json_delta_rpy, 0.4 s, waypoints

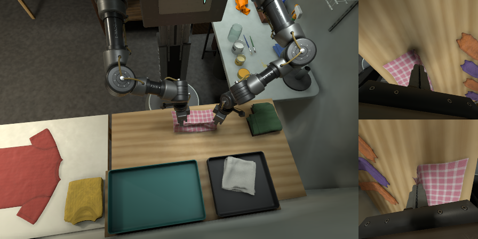R 475 -50 894, 32 4 -95, -95 0 -32, 2. L 496 138 902, 12 -12 -98, 75 -64 17, 2. Base. Camera 827 -165 1831, -37 11 -92, 16 99 5

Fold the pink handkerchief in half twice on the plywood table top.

{"right": {"position": {"x": -28.7, "y": -1.8, "z": -7.0}, "rotation": {"roll": 0.1, "pitch": -6.3, "yaw": 0.0}, "grip": 0.00}, "left": {"position": {"x": -34.4, "y": 5.1, "z": -2.9}, "rotation": {"roll": -6.5, "pitch": -7.5, "yaw": -0.3}, "grip": 0.04}, "base": {"forward": 0.1, "left": 0.0, "turn_left": 0.0}}
